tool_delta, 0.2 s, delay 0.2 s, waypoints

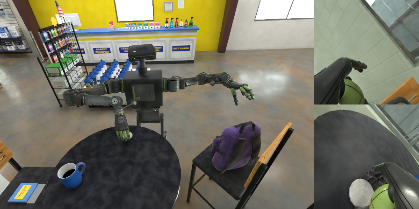R -219 730 700, 0 100 -1, 32 -1 -95, 61, tips 15 7 125, 21 83 126, 4 83 125, -12 78 122, -27 80 109. L 479 535 759, 26 64 -72, -22 77 61, 96, tips 15 12 123, 24 -106 124, 6 -106 125, -10 -40 66, -21 -39 60. Camera 744, -2 58 81, 100 4 0

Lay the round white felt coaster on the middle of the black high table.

R493519483500500500484t500512500i499491499m500499500r500499500 L500500500498500499500t500500500i500500500m500500500r500500500l501500500
